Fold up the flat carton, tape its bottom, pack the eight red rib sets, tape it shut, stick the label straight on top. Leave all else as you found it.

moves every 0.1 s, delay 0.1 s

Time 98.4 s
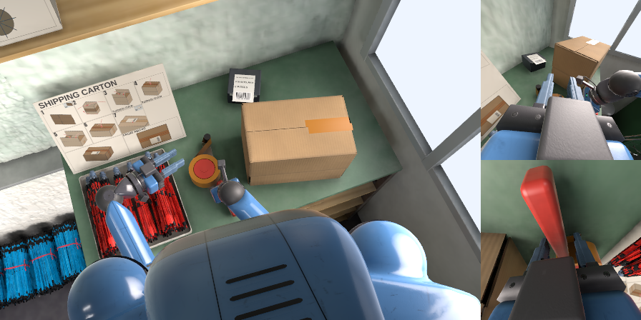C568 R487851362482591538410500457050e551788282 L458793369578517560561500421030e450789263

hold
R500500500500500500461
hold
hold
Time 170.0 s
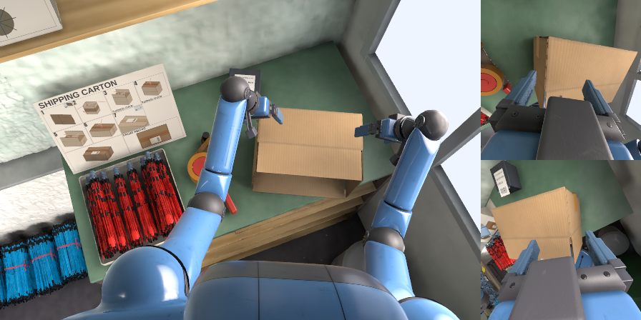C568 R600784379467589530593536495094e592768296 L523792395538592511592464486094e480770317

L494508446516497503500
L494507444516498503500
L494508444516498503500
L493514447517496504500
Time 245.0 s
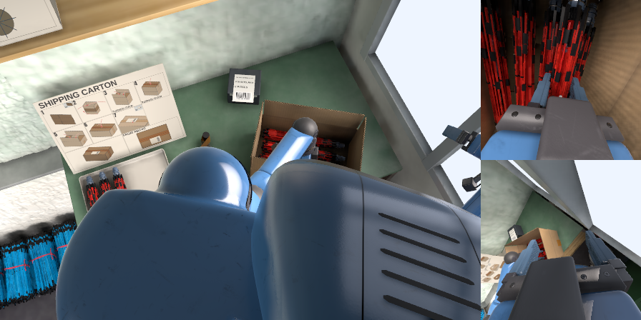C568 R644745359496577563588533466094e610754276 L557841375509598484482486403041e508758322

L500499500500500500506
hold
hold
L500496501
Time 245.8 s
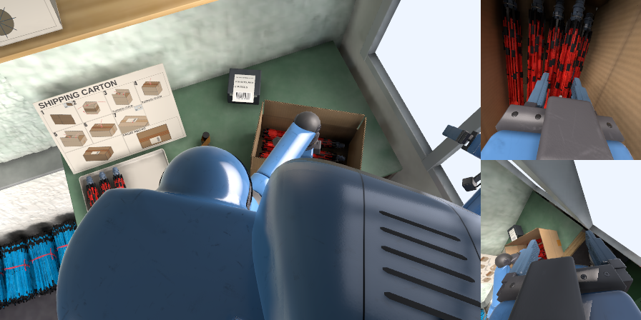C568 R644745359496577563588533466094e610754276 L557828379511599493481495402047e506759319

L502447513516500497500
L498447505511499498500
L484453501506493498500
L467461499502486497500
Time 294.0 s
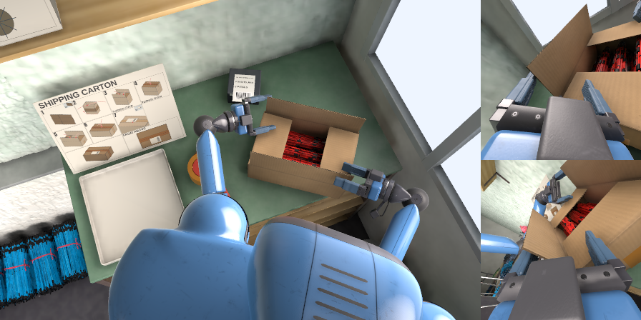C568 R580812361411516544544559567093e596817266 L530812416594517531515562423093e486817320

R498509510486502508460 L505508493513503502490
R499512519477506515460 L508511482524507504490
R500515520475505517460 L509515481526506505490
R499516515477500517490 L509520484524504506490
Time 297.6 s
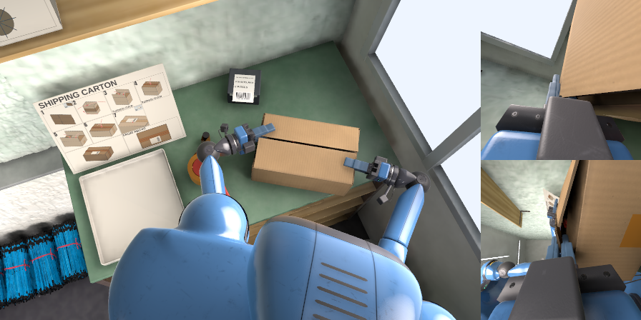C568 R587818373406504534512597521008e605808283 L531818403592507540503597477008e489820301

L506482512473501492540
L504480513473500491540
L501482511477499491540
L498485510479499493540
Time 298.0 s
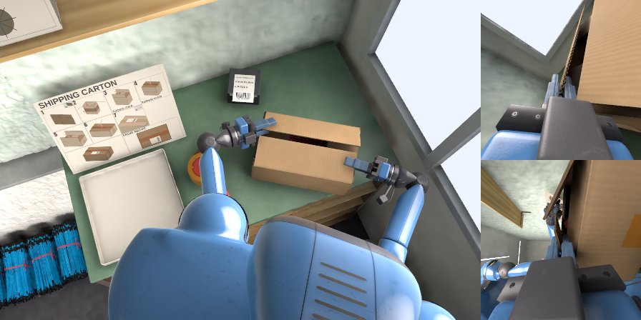C568 R587817373406503535511597522009e605809283 L532813407592513536507586450013e488819308

L497490508481499494540
L497493507485499496540
L499494504487500497537
L503487499487502498500
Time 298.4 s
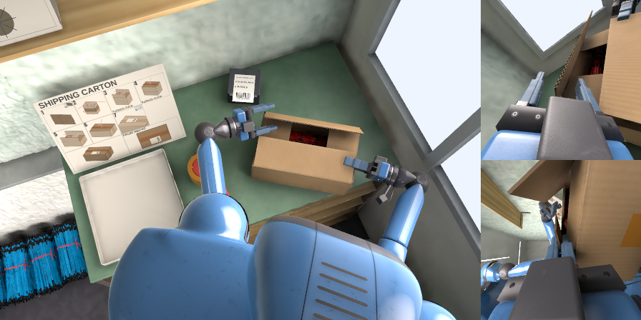C568 R587818373406504535511597520009e605808283 L531808410593516533514568428071e487818314

L507480493485503499500
L507487483481503500500
L505498476479504500500
L503508474479505501500
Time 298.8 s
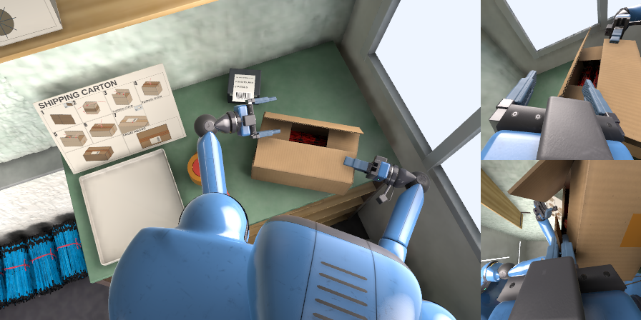C568 R587818373406504535511597520009e605808283 L533801406594521525512548413094e487817317

L501514475479506502500
L500518479481506503500
L500520484483506503500
L501522492484505503500
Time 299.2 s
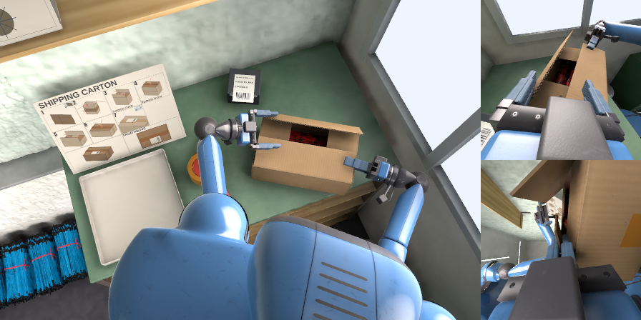C568 R587818373406504535511597521009e605808283 L533806395595530510504519402094e487818315

L501522498485503503500
L501515500491502502500
L501507501
hold
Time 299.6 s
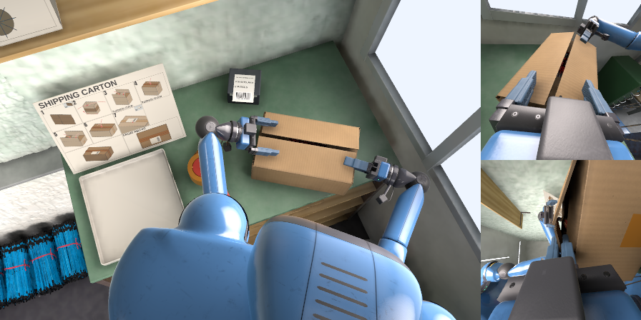C568 R587818373406504535511597521009e605808283 L533814392594534499499500400094e487818317

hold
R500503502499501498519 L501501503
R499500502500501497500 L501499505
R499497502501501497500 L501498505
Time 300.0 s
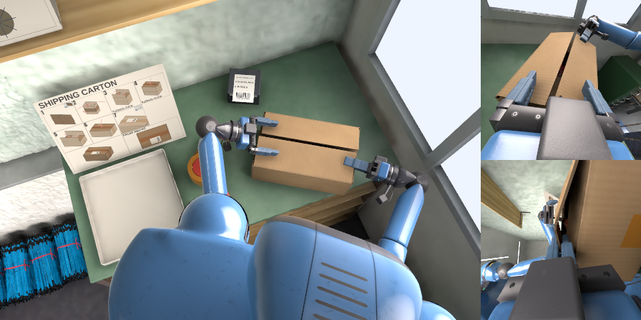C568 R587818373406504535512597522009e605808283 L533814392594534498498500400094e487818317

R501498503502501496500 L500498504
R510501503502502497500
R522501501502503498500 L501502504499500501500
R533502498502508498500
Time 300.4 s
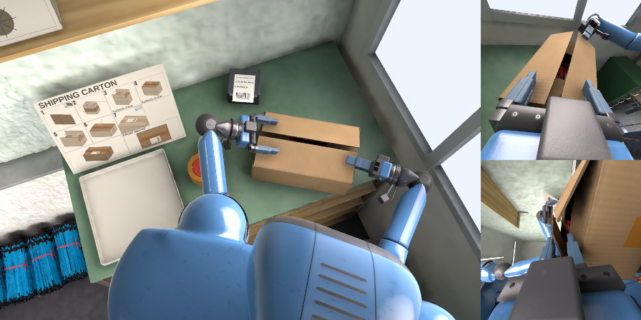C568 R589815373407506537516596524026e605809282 L533812393594534497498499400094e487817319

R536499494503513498500 L501504503
R521493486506514495500 L500510502
R503488478509513491500 L500516501
R496486474510513489500 L500521501
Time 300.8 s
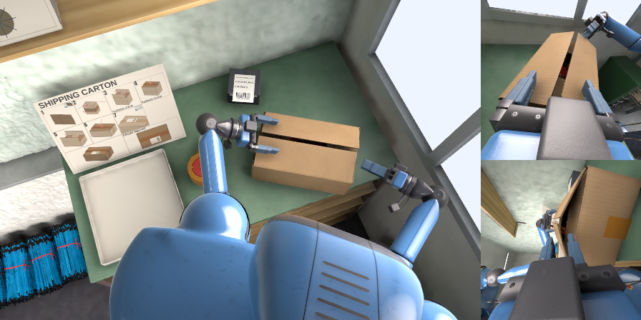C568 R601814368416509553527592527028e605812274 L534814393594534497497499400094e487817319

R496487476510512490500 L500521502
R498492486506506495500 L500515502
R499498497502501499500 L501510501
hold
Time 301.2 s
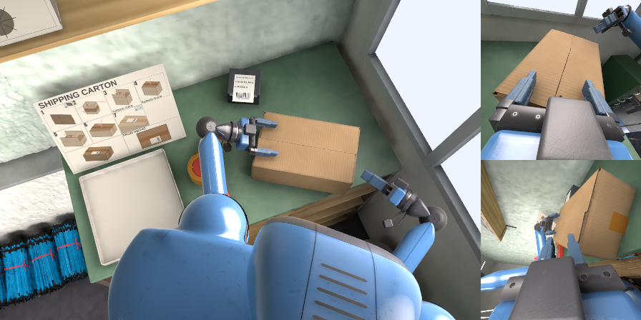C568 R599809359425512566542585532028e596818259 L533818393594533497498499400094e487817318

hold
hold
R500500501
hold
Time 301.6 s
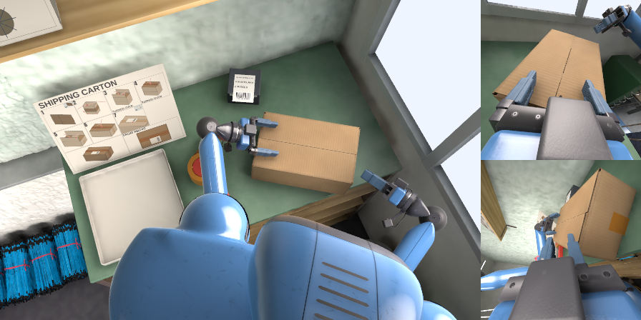C568 R599809360425511565541585533028e596818259 L534818393594533498498499400094e487817318

R501501502
hold
hold
hold
R500499504491506506522
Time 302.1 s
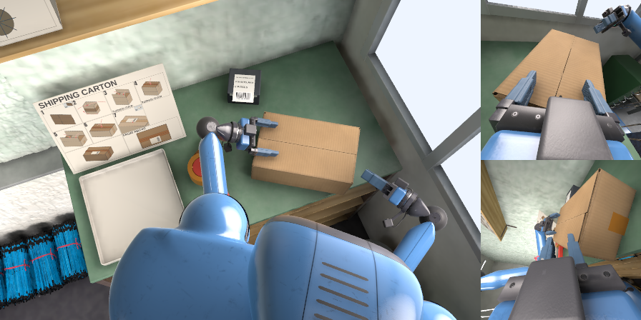C568 R599809360425511565541585533028e596818259 L534818393594533498498499400094e487817318

R501498506482512513500
R501498506479514515500
R501498506479514515500
R502498506480514515500
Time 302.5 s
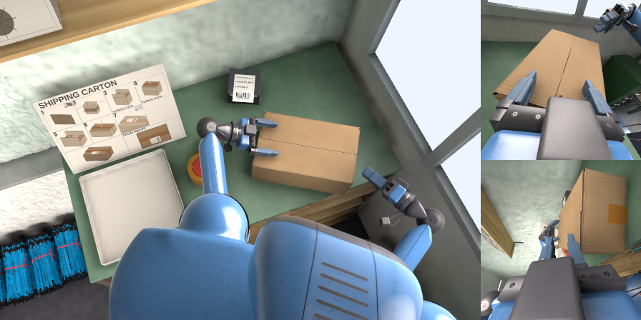C568 R600808361433515573530595508029e593819256 L534818393594533498498499400094e487817318

R502498505480514515500
R501498505481514516500
R501499505481514516500
R501500505481515516500
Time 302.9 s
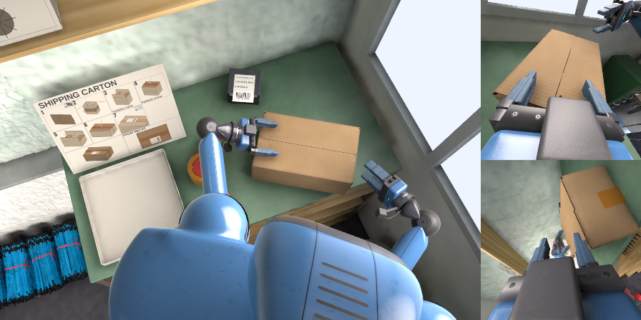C568 R600807363445524580504597474050e591819254 L534818393594533498498499400094e487817318

R500500504481515516500
R500500504482515517500
R500501504482516517500
R499502504482516516500
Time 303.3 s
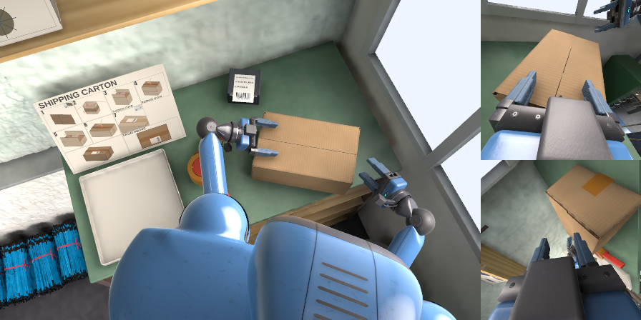C568 R600807364456534583472583451050e590820253 L534818393594533498498499400094e487817318

R498502503483516516500
R498503503483517517500
R498503503483517516500
R498503503484517516500
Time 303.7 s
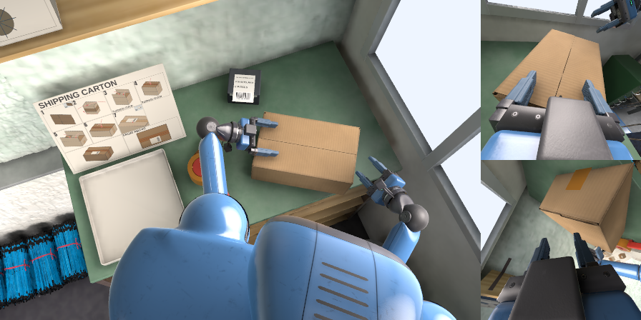C568 R600808365467547582440557444050e589819255 L534818393594533498498499400094e487817318

R497503502484518516500
R496504502484518516500
R496504502484518516500
R495503501484519516500
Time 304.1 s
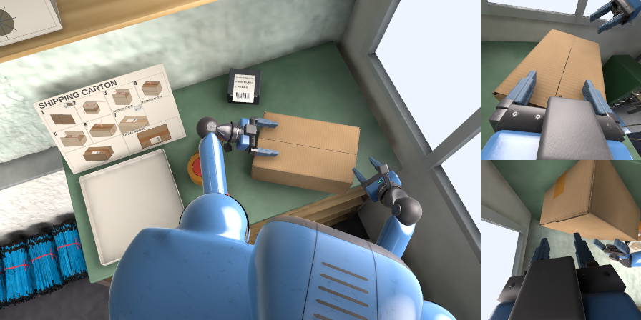C568 R599809366475559577415526453050e590819259 L534818393594533498498500400094e487817318

R495502500485517514500
R497501501491510509500
hold
hold
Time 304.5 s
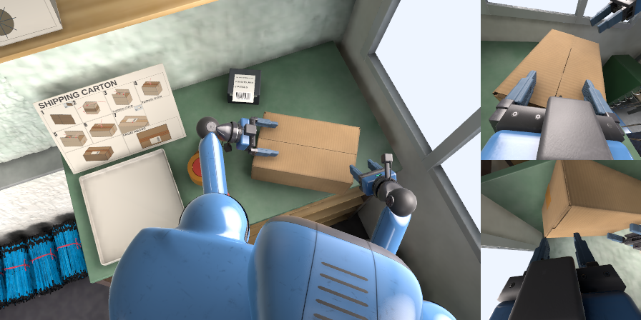C568 R597810366480569569404500472050e590818264 L533818393594533498498500400094e487817318

hold
L501506501
L502506502 B499501500
L503506502 B499502501
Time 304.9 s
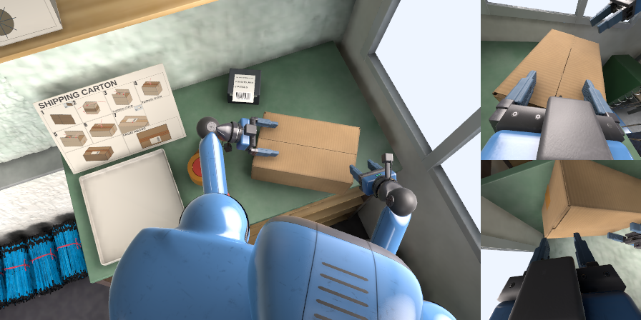C568 R597810366479569569404499472050e590818265 L534818393594533498498500400094e487817318

L504506501 B498503501
L505506502 B497503501
L507506502499501501500 B497503502
L508506502 B496504502
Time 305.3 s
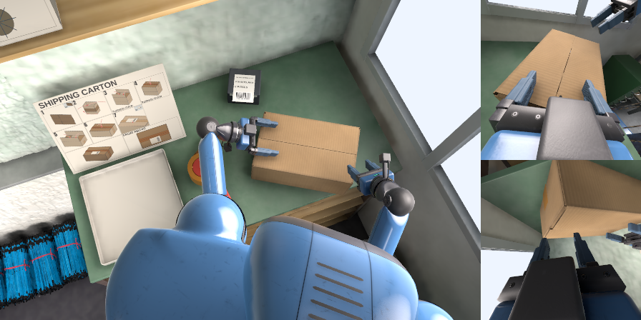C568 R595810366479569569404499472050e589818264 L533818393594533498498500400094e486817317

L509506503 B495505502
L510506503499500502500 B495505503
L511506502 B495506503
L512506503 B494507503
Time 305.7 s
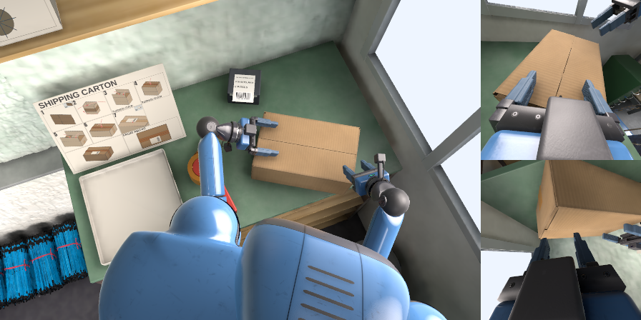C568 R591810365479569569404499471050e586818264 L534818393594533498498500400094e483817317

L513506504499501502500 B493507503
L513506503 B493507504
L514506503 B493508504
L516506504499500501500 B492508504
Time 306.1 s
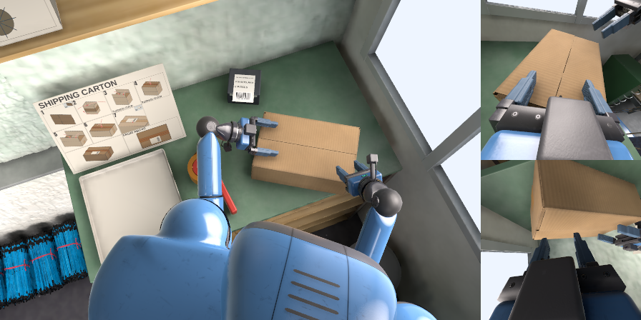C568 R585810365478569569405499470050e582818264 L533818393594533498498500400094e480817317

L517506504499501501500 B492509504
L517506504 B491510504
L518506504499501502500 B491510505
L518506504 B490510505
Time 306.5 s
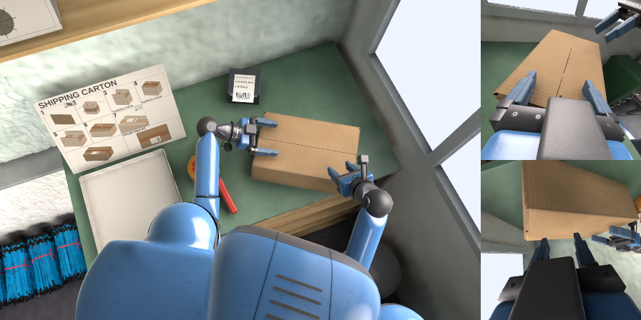C568 R578810364477569569405499469050e576818263 L534818394594533497497499400094e475816317

L519506504 B490510505
L520506504499501502500 B490511505
L521506504 B490511505
L521506505499501501500 B489511505
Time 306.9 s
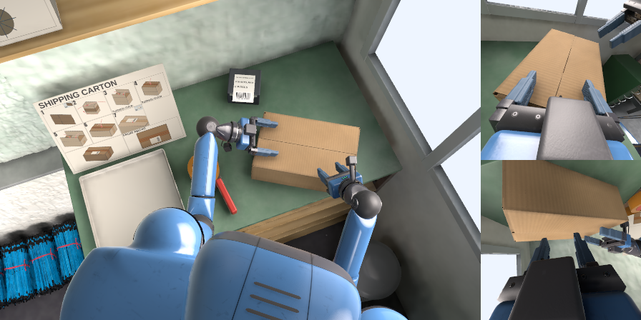C568 R570810363476569568405499467050e570818262 L533818393594533497497499400094e471815317

L521506505 B489512506
L522506504499501502500 B489512506
L522506505 B489512506
L522507505 B489512506
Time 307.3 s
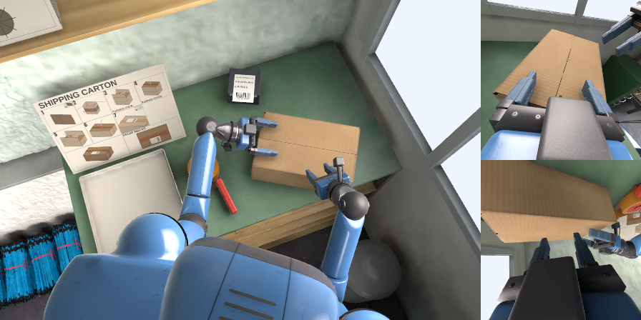C568 R561810362475569568406499466050e563818261 L533818393594533497497499400094e465814318

L522507505499501501500 B489512506
L522507504 B488512506
L523507504499501502500 B488512506
L523507504 B488512506
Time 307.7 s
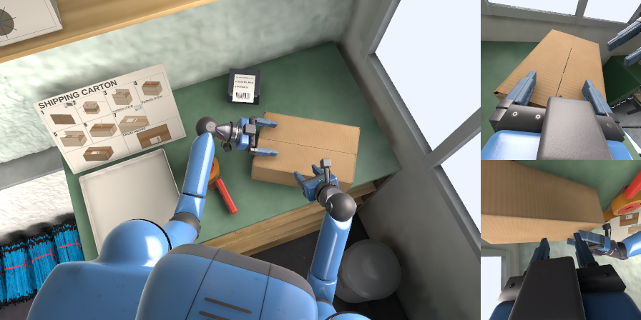C568 R552810361473569567407499464050e555818260 L533818393594533498498499400094e460812318

L523507505499501502500 B489512505
L522507505 B489513505
L522507505500501502500 B489512506
L522507505 B488512506
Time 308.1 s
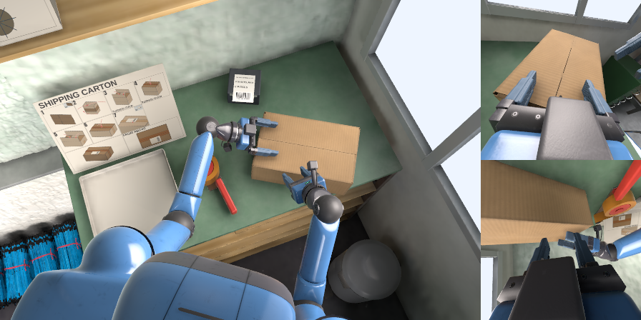C568 R543810360472569567407499462050e548818259 L533818393594533498498499400094e456810319

L522506504499501502500 B489512506
L521506504 B489512506
L521507505499501501500 B489511505
L520507504 B490511505
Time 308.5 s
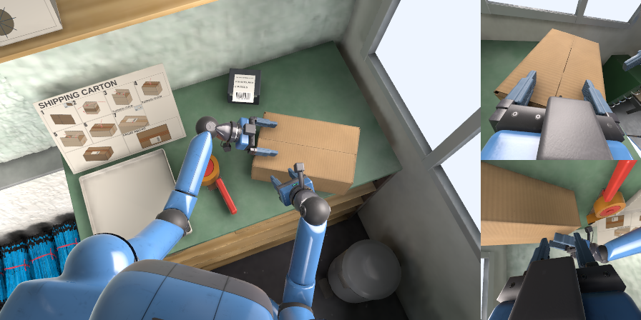C568 R534810358471569566408499461050e541818257 L533818393594533498498499400094e452807320

L520507503500501502500 B490511505
L520507504 B490510505
L519507504 B490510505
L518507504 B491510505
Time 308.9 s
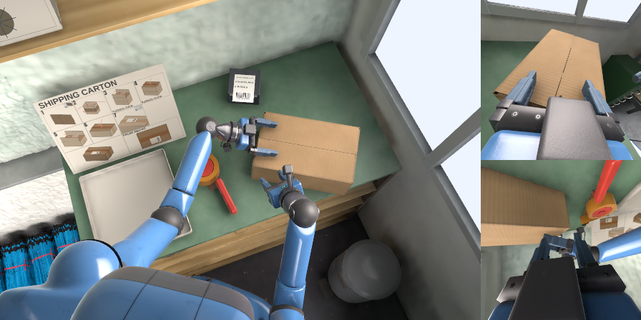C568 R526810357470569566409499459050e534818256 L533818393594533498498499400094e449804321

L517507504499501501500 B491510504
L516507503 B492509504
L515507503500501502500 B492508504
L515507503 B493508504
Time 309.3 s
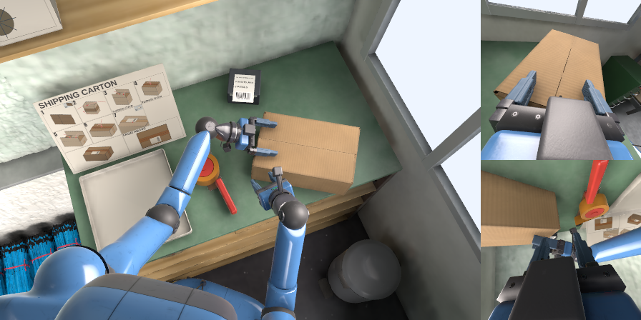C568 R519810355469569565409499458050e529818254 L533818393595533498498499400094e446801321

L514507503 B493507504
L513507503 B493507503
L512507502499501502500 B494506503
L511507502 B495506503
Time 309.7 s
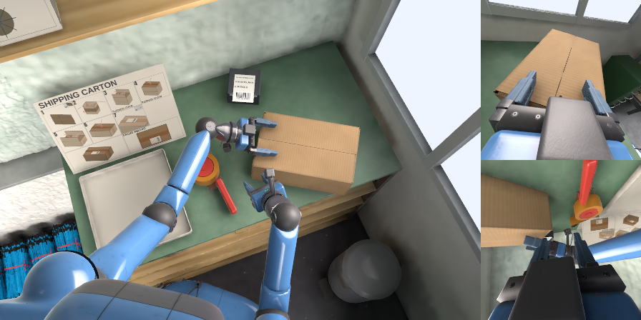C568 R513810354468569565410499457050e524818253 L533818393594533498498499400094e444798322

L510507503 B495505503
L509507502500500501500 B496505502
L507507501 B496504502
L506507502 B497504502
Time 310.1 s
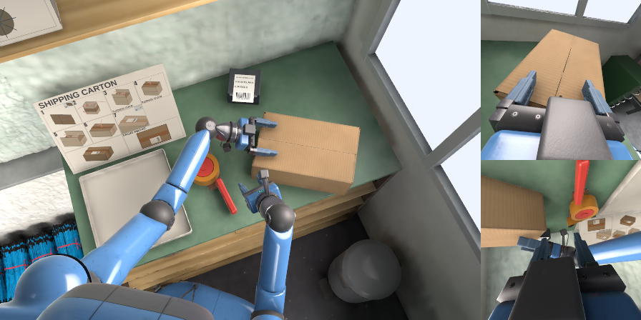C568 R509810353468569565410499456050e521818252 L533818393594533498498499400094e443795323

L505507502500500502500 B497503501
L504507501 B498502501
L504507501 B499501501
hold
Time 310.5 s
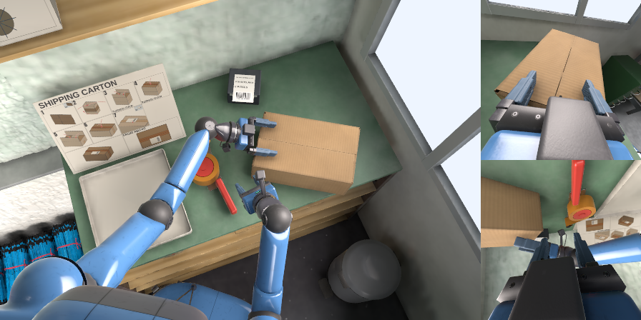C568 R507810353468569565410499456050e519818252 L532818393594533498498499400094e443793323

B499500500
hold
hold
hold
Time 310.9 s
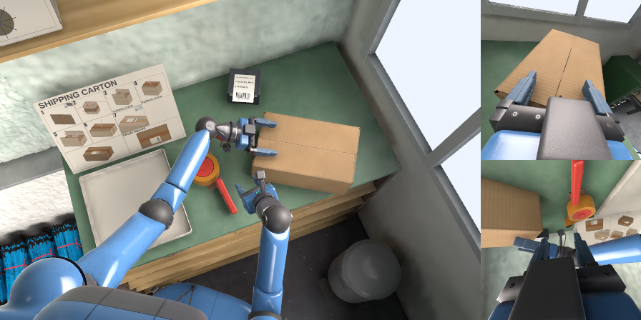C568 R507810352468569565410499456050e519818252 L533818393594533498498499400094e443793323

hold
R487521509494500497500 L501501501500500500500
R474541517488500494500
R469546519486500493500
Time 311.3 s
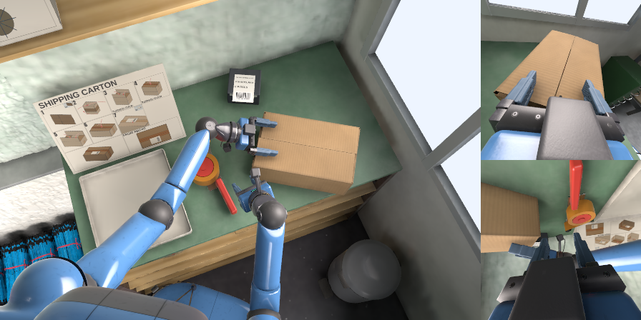C568 R503816355470574560410499456050e518817253 L533817393595532498498499400094e443793323

R469545518486500493500
R469545517487500493500
R472543514488500493500
R482534509492500495500
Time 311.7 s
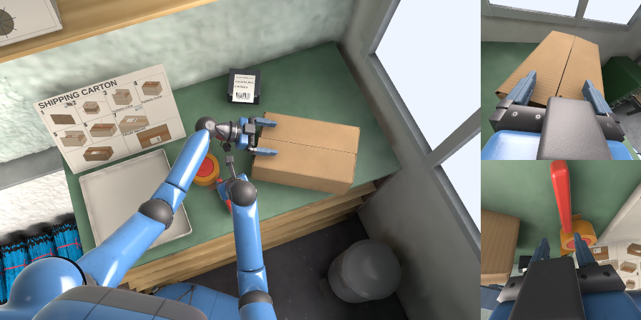C568 R489836363478588543410499456050e513814263 L533817393595532498498499400094e443793323

R492526504496500498500
R498522501
R500519500500500500500
R501512500
